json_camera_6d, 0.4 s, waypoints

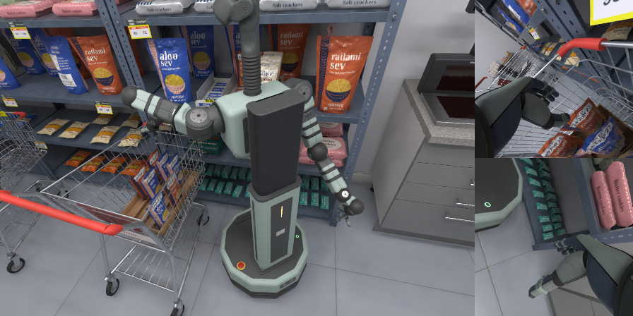R 545 305 1307, 28 79 55, -13 -54 83, 81, tips 13 -10 103, 18 89 104, 3 90 105, -11 90 102. L -481 -114 1442, 3 67 74, 91 29 -30, 37, tips 13 -14 104, 17 -64 105, 3 -65 105, -11 -65 102. Base. Camera 1631, -8 -74 -67
{"right": {"position": [0.545, 0.305, 1.307], "rotation": [-0.951, 0.305, 0.044, -0.134, -0.537, 0.833], "gripper": 0.081, "thumb": [0.013, -0.010, 0.103], "index": [0.018, 0.089, 0.104], "middle": [0.003, 0.090, 0.105], "ring": [-0.011, 0.090, 0.102]}, "left": {"position": [-0.481, -0.114, 1.442], "rotation": [0.416, -0.679, 0.605, 0.909, 0.291, -0.298], "gripper": 0.037, "thumb": [0.013, -0.014, 0.104], "index": [0.017, -0.064, 0.105], "middle": [0.003, -0.065, 0.105], "ring": [-0.011, -0.065, 0.102]}, "base": [0.000, 0.000, 0.000]}

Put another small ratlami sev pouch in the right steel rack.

{"right": {"position": [0.546, 0.305, 1.307], "rotation": [-0.952, 0.305, 0.043, -0.134, -0.537, 0.833], "gripper": 0.081, "thumb": [0.013, -0.010, 0.103], "index": [0.018, 0.089, 0.104], "middle": [0.003, 0.090, 0.105], "ring": [-0.011, 0.090, 0.102]}, "left": {"position": [-0.515, -0.064, 1.475], "rotation": [0.323, -0.703, 0.634, 0.945, 0.204, -0.256], "gripper": 0.037, "thumb": [0.013, -0.014, 0.104], "index": [0.017, -0.064, 0.105], "middle": [0.003, -0.064, 0.105], "ring": [-0.010, -0.065, 0.102]}, "base": [0.000, 0.000, 0.000]}
